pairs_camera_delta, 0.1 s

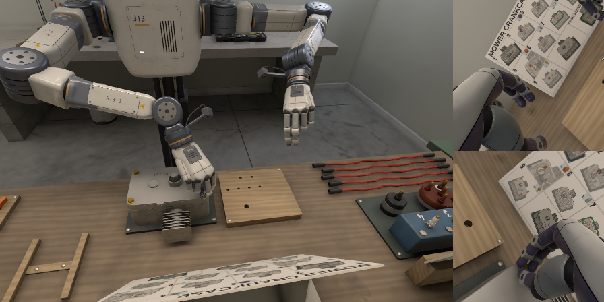R -62 104 642, 0 79 62, 63 48 -61, 0, tips 16 40 122, 23 53 124, 5 54 124, -10 43 56, -23 42 51. L 184 -41 666, 12 92 37, 28 -39 88, 50, tips 15 -15 124, 24 -79 126, 6 -79 125, -10 -40 66, -21 -39 60. Base. Camera 604, 3 -77 -63

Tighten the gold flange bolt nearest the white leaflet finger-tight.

R: position x=+0 y=+6 z=+1 rotation rx=-0.4 ry=-0.2 rz=+0.2 thumb thumb_x=+0 thumb_y=+2 thumb_z=-1 index index_x=-1 index_y=+0 index_z=+0 middle middle_x=+1 middle_y=+0 middle_z=+0 ring ring_x=+0 ring_y=+0 ring_z=+0 little little_x=+1 little_y=-1 little_z=+0 | L: position x=+1 y=+2 z=+0 rotation rx=+0.1 ry=+0.0 rz=+0.0 grip=+1 thumb thumb_x=+0 thumb_y=+0 thumb_z=+0 index index_x=+0 index_y=+0 index_z=+0 middle middle_x=+0 middle_y=-1 middle_z=+0 ring ring_x=+0 ring_y=+0 ring_z=-1 little little_x=+0 little_y=+0 little_z=+0 | base forward=+0 left=+0 turn_left=+0.0
